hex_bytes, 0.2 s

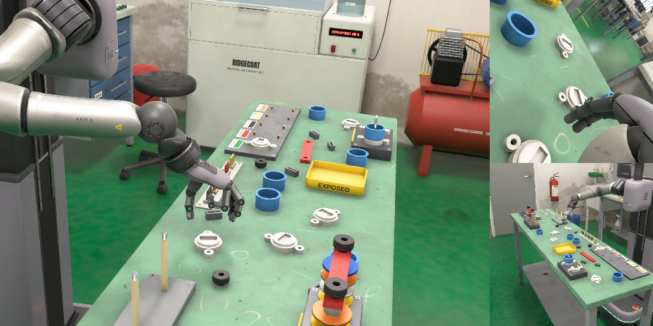R -27 511 933, 1 100 0, 99 -1 12, 60, tips 13 3 105, 20 75 106, 5 76 105, -8 34 55. Base. Camera 576, 3 40 92, 100 -6 0

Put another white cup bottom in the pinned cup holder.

800800800800800800408800800800800800800800800800800800800800800800
